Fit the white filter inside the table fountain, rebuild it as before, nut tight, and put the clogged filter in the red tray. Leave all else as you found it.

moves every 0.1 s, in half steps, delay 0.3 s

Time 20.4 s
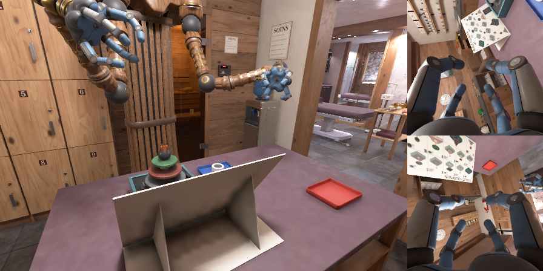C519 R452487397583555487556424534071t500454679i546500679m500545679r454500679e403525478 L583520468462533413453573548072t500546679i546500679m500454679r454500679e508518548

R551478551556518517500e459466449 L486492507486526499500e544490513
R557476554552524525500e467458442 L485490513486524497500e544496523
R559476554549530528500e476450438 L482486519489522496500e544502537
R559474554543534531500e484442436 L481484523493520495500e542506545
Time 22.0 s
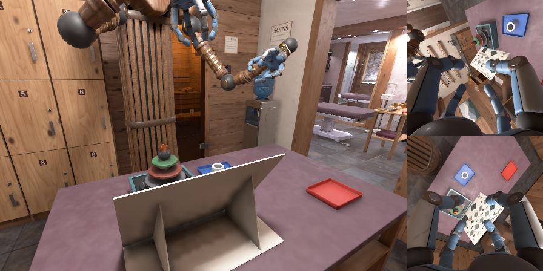C519 R501473439527596501531493405071t500454679i546500679m500545679r454500679e397470430 L569500491434551445514580559072t500546679i546500679m500454679r454500679e544518585

R553500543506544513500e560412498 L494444560515508464500e580426561
R547500540504540511500e555416503 L493446556515508466500e575420556
R544502535504536509500e551418508 L494448552514506468500e570416549
R537502532504534509500e549426512 L493452546514506470500e561416541
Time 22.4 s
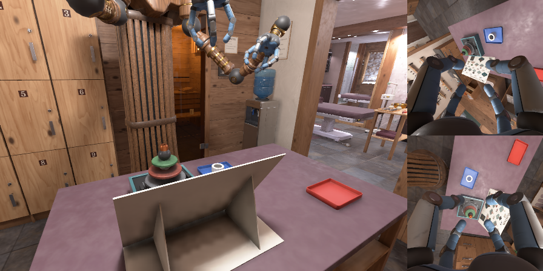C519 R513473449513599499495500400071t500454679i546500679m500545679r454500679e410447426 L568490505448574456537565566072t500546679i546500679m500454679r454500679e560508601

R533502529503530507500e546438515 L494456542514506472500e554416535
R528502524501526504500e542460516 L493460535513506476500e545422529
R523500519501522504500e540484516 L494466531510504480500e537426528
R514500513502514502500e530496512 L494476521507502487500e525446519
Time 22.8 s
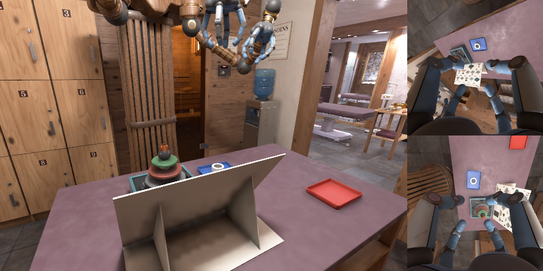C519 R523474457503600500467501406071t500454679i546500679m500545679r454500679e421428427 L568481516466588467554547570072t500546679i546500679m500454679r454500679e574491613

R503500507 L494488509503502495500
hold
R494498499500500500500
hold
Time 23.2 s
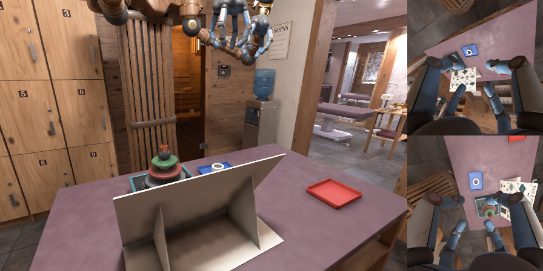C519 R528475461500600500454500411071t500454679i546500679m500545679r454500679e429422430 L568475523478594474561534572072t500546679i546500679m500454679r454500679e582476620

hold
hold
hold
R493498503 L493496503
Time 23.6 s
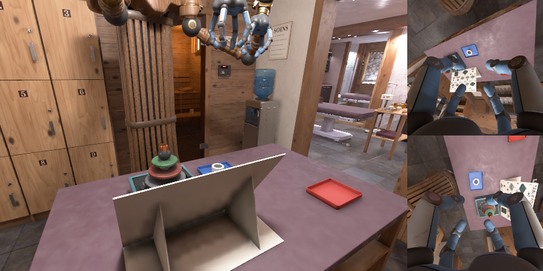C519 R528475460500600500454500411071t500454679i546500679m500545679r454500679e429422430 L568475522478594474561534572072t500546679i546500679m500454679r454500679e582476620

hold
L494496501
hold
R496498499
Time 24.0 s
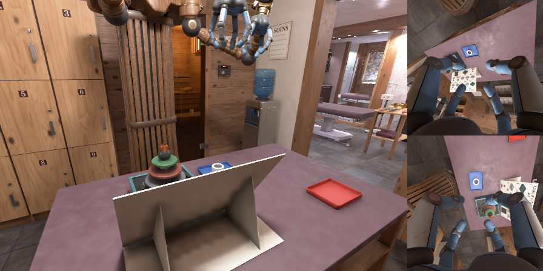C519 R528475461500600500454500411071t500454679i546500679m500545679r454500679e429422430 L568475523478594474561534571072t500546679i546500679m500454679r454500679e582476620

B500500499
R496498501 B503496491
B509490476
B515484460
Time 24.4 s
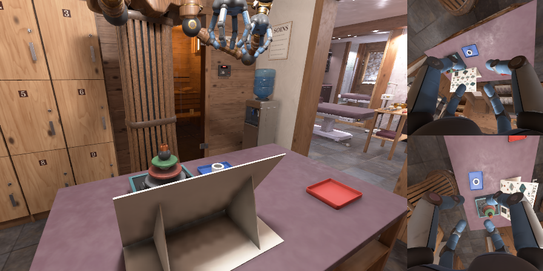C519 R528475461500600500454500411071t500454679i546500679m500545679r454500679e429422430 L568475523478594474561534571072t500546679i546500679m500454679r454500679e582476620

B519479447
B522475439
L492498495 B523473436
B522475439
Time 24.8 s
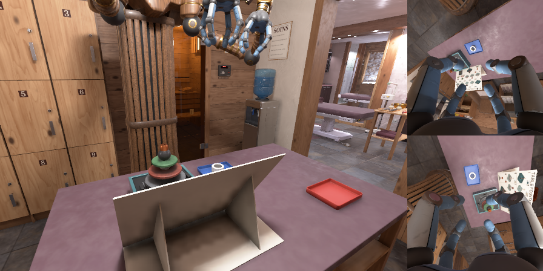C519 R515474446499600499446499416071t500454679i546500679m500545679r454500679e417422425 L561475504475594476567535565072t500546679i546500679m500454679r454500679e583476603

B519479447
B514484459
B508490474
hold
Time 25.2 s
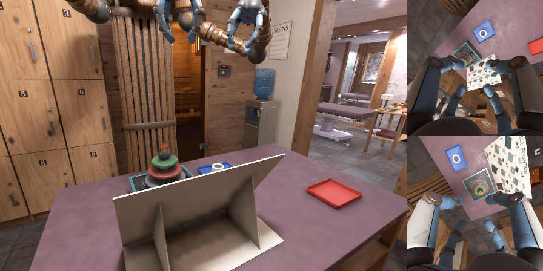C519 R485475416500600501433500426071t500454679i546500679m500545679r454500679e383422414 L540475465472594482578534553072t500546679i546500679m500454679r454500679e580476557

hold
hold
hold
hold
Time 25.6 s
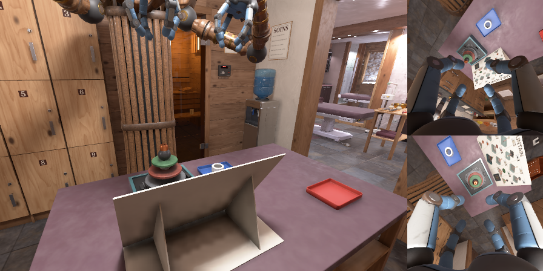C519 R469475406500600501427501432071t500454679i546500679m500545679r454500679e367422411 L528474451471594484582533547072t500546679i546500679m500454679r454500679e576476538

hold
hold
hold
hold
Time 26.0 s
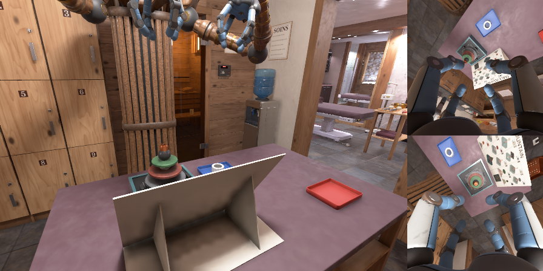C519 R471475407499600500427500432071t500454679i546500679m500545679r454500679e368422412 L530475452470594483582534547072t500546679i546500679m500454679r454500679e576476538

hold
R498500502 L498500502
R496506501e504510499 L496504501e499504494
R494514499e504518499 L494512499e499514494
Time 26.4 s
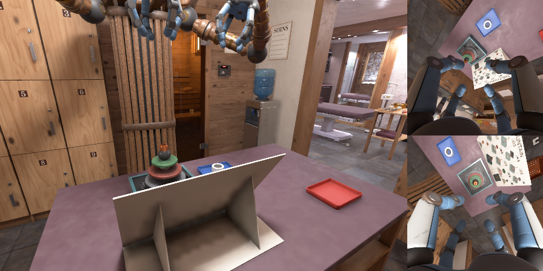C519 R471475407500600500427500432071t500454679i546500679m500545679r454500679e368422411 L529475452470594483582534547072t500546679i546500679m500454679r454500679e576476538

R494522499e504526499 L494522499e499522494
R494530501e504534499 L494530501e499532496
R496538503e506542499 L496536503e499538496
R499544504e506546499 L499544504e498544498
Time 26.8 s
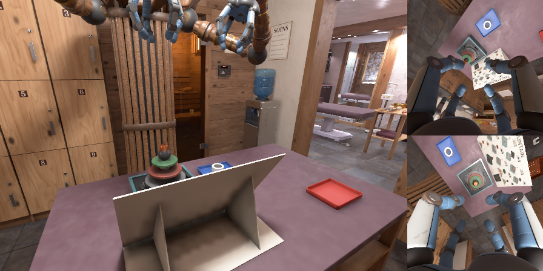C519 R471477407500600500427500432071t500454679i546500679m500545679r454500679e368424411 L530477452470594483582534547072t500546679i546500679m500454679r454500679e576477538

R499546504e504546499 L499546504e498546498
R496546503e504548499 L496546503e497546496
R494542501e504546499 L494542501e499542494
R494542501e504546499 L494540501e499542494
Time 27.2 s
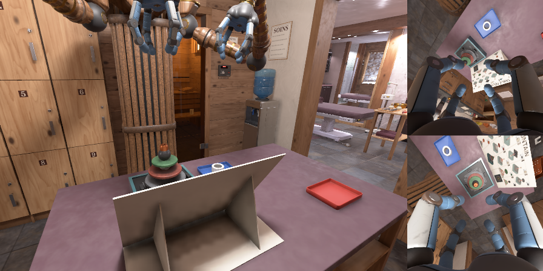C519 R471487407500600500427500432071t500454679i546500679m500545679r454500679e368432411 L530487452470594483582534547072t500546679i546500679m500454679r454500679e576486539

R496540503e506546499 L496540503e499542496
R498540502e506546499 L496540503e499542496
R498540502e506546499 L496540503e499542496
R496538503e504544499 L498538502e499540494
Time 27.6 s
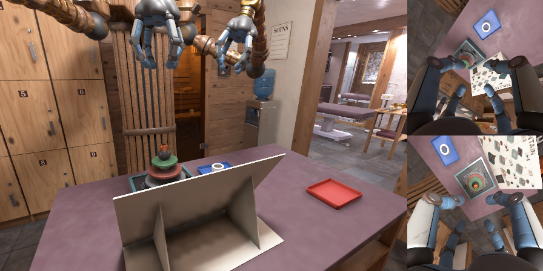C519 R471497407500600500427500432071t500454679i546500679m500545679r454500679e367442411 L529497451470594483582534547072t500546679i546500679m500454679r454500679e576496539

R496540501e504542499 L498538502e499540494
R496542501e504544499 L496540501e499542496
R496538503e504544499 L494538501e499540494
R496538503e504544499 L496538503e499540496
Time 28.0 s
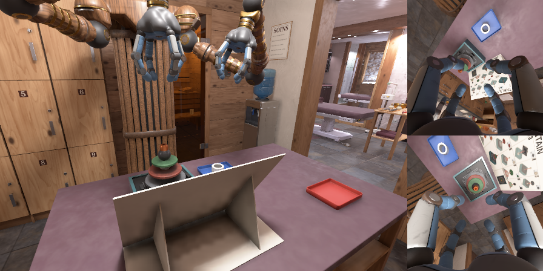C519 R471506407500600500427500432071t500454679i546500679m500545679r454500679e368452411 L530506452470594483582534547072t500546679i546500679m500454679r454500679e576506539

R496540503e504544499 L496540503e499540496
R496540503e504544499 L496540503e499542496
R496538501e504544499 L496538501e499540494
R496538501e504542499 L496538501e499538494
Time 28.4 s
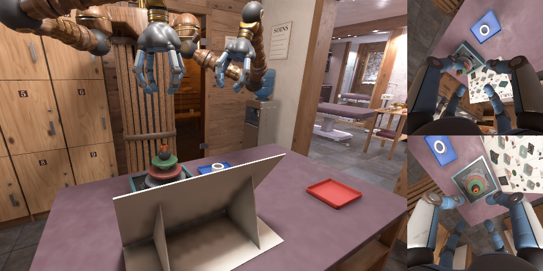C519 R471515407500600500427500432071t500454679i546500679m500545679r454500679e368461411 L529515452470594483582534547072t500546679i546500679m500454679r454500679e576515539

R496540503e504542499 L496540503e499540496
R496540503e506544499 L498538502e499542496
R498540502e506546499 L498538502e499540496
R498538502e506544499 L496538501e499538496
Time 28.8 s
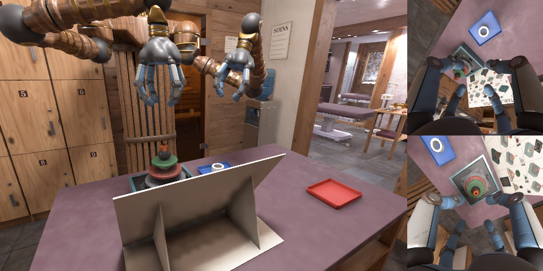C519 R471525407500600500427500432071t500454679i546500679m500545679r454500679e368470411 L529525452470594483582534547072t500546679i546500679m500454679r454500679e576524539

R496538501e504542499 L496538501e499540496
R496534501e504540499 L496534503e499538494
R496528501e504536501 L496528503e501532494
R496518503e506526501 L496518501e503522493
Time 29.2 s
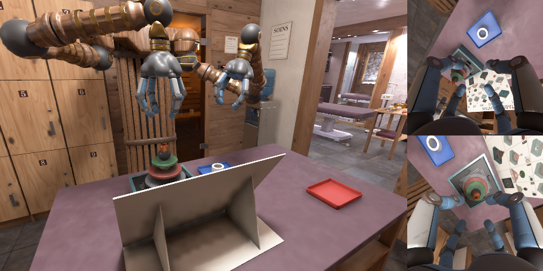C519 R471534407500600500427500432071t500454679i546500679m500545679r454500679e368480411 L529534451470594483582534547072t500546679i546500679m500454679r454500679e576533539

R496510503 L498508500e501512494
hold
L496500503
hold
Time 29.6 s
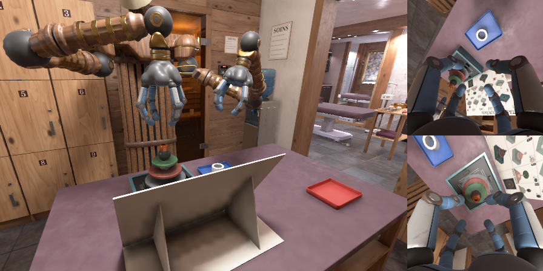C519 R471539407500600500427500432071t500454679i546500679m500545679r454500679e368487411 L529539451470594483582534547072t500546679i546500679m500454679r454500679e576540538

hold
hold
R496512501500506500500t500506500i495500500m500496500r504500500
R494528501500512500500t500511500i490500500m500490500r510500500
R492548501500522498500t500513500i488500500m500489500r511500500
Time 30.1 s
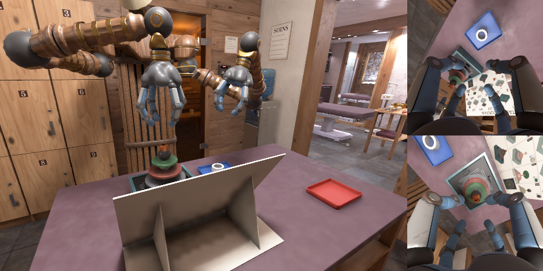C519 R471540407500600500427500432071t500454679i546500679m500545679r454500679e368487412 L529540452470594483582534547072t500546679i546500679m500454679r454500679e576541538

R492566499500528498500t500513500i488500500m500488500r512500500e491540497
R492574499500528500500t500513500i488500500m500488500r512500500e492536499
R494568499500526500500t500512500i487500500m500488500r512500500
R496550501500518498500t500506500i492500500m500489500r512500500
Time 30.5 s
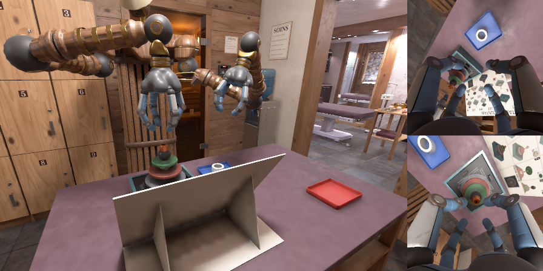C519 R470546407500600500420500439053t500465679i538500679m500538679r462500679e367491411 L530540452470594483582534547072t500546679i546500679m500454679r454500679e576541538

R498530502498510498500t500503500i494500500m500494500r506500500
R496516503t500502499i498500499m500498499r501500499
R496508503500500500500t500508496i491500495m500491494r507500495
R496502501t500509495i489500494m500489494r508500495
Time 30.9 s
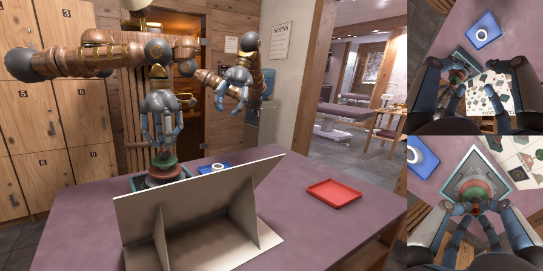C519 R469561406500600501411500455025t500479679i524500679m500524679r476500679e365498411 L530540451470594483582534547072t500546679i546500679m500454679r454500679e577541538

Rt500509495i489500494m500488494r508500496
R494498501500498500500t500509495i488500494m501487494r509500496
Rt500510495i487500494m501486493r510501495
Rt500511495i486500493m501485493r511501495
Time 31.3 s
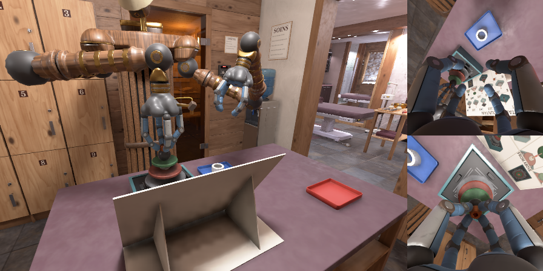C519 R470563406500600500410500457025t500479679i523500679m500524679r478500678e365500411 L530540452470594483582534547072t500546679i546500679m500454679r454500679e576541538

Rt500512494i485500492m501485492r512501494
R496498503500498500500t500513493i484500491m501483491r513501493
Rt500514493i483500491m501482491r514501493
Ri482500490m501481489r515501492
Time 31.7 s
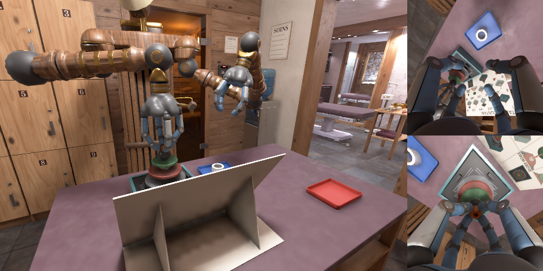C519 R469563406500600500410500456024t500479679i522500679m500523679r478500678e365500411 L530540452470594483582534547072t500546679i546500679m500454679r454500679e576541538

Rt500515492i480500489m502480489
Rt500516491m502479488r516501491
Ri478500488m502478488r517501491
R496498501500494500500t500517491i477500487m501477487r518500490
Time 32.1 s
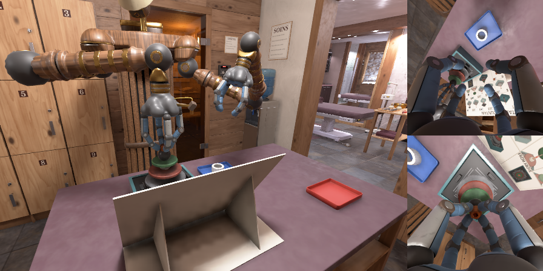C519 R470563406500600500410500456024t500480679i522500679m500523679r479500678e365500411 L529540452470594483582534547072t500546679i546500679m500454679r454500679e576541538

R496498501500460500500t500518490i476501486m501476486r519500489
R496498501500426500500i475501485m501475485r520500488e502494500
R496498501500412500500t500519489i474501485m501473484r521500488
R496498501500408500500t500520488i473501484m501472483r522500487
